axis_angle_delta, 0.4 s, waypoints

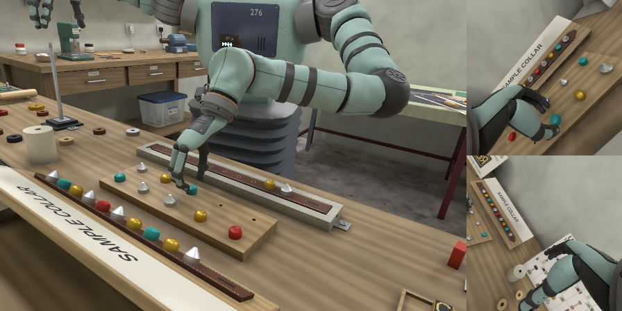R 441 -277 276, 0 0 -100, 100 0 0, 81, tips 13 -10 103, 18 89 104, 3 90 105. L 537 65 44, 0 0 -100, -97 26 0, 32, tips 13 -17 104, 20 -62 105, 5 -61 105. Camera 981 290 299, -87 -30 -39, -34 94 6

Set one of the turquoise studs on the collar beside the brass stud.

right position: 0.0 0.0 0.0; rotation: -0.98 0.05 0.17 0.1
left position: 0.0 0.0 -1.7; rotation: -0.65 -0.71 -0.28 0.1; gripper: 2.0; thumb: 0.0 -0.5 0.0; index: 0.0 0.6 0.0; middle: 0.0 0.8 0.0
